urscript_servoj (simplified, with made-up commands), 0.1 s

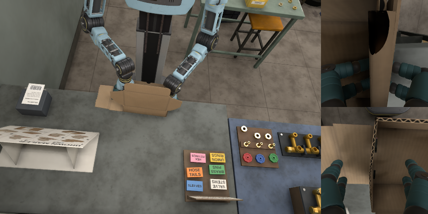R joints 4 19 -37 104 13 -90 -51, 378 -119 44, 12 0 -99, -1 100 0, 112, tips 19 -65 132, 19 63 132, -19 64 132, -19 -64 132. L joints 8 10 -36 87 13 -87 -58, 386 102 -5, 0 0 -100, 4 100 0, 5, tips 19 13 109, 19 -8 108, -19 -8 108, -19 13 108. Torso joints 855. Base. Camera 946 -26 1062, -45 8 -89, -5 99 12
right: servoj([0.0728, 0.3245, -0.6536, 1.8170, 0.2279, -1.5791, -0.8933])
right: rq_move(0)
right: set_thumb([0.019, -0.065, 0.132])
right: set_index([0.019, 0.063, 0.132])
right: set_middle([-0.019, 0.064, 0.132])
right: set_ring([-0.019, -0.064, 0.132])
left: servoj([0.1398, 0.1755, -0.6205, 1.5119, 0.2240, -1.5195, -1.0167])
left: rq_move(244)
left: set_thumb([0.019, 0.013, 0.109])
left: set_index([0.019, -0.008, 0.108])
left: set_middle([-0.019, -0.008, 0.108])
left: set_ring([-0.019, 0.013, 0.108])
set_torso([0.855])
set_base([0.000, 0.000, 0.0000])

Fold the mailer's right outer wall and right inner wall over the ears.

right: servoj([0.0746, 0.3234, -0.6534, 1.8172, 0.2283, -1.5818, -0.8932])
right: set_thumb([0.019, -0.063, 0.131])
right: set_index([0.019, 0.063, 0.131])
right: set_middle([-0.019, 0.063, 0.131])
right: set_ring([-0.019, -0.063, 0.131])
left: servoj([0.1409, 0.1735, -0.6228, 1.4980, 0.2207, -1.5132, -1.0161])
left: rq_move(255)
left: set_thumb([0.019, 0.009, 0.106])
left: set_index([0.019, -0.002, 0.103])
left: set_middle([-0.019, -0.002, 0.103])
left: set_ring([-0.019, 0.007, 0.104])
set_base([0.000, 0.000, 0.0002])
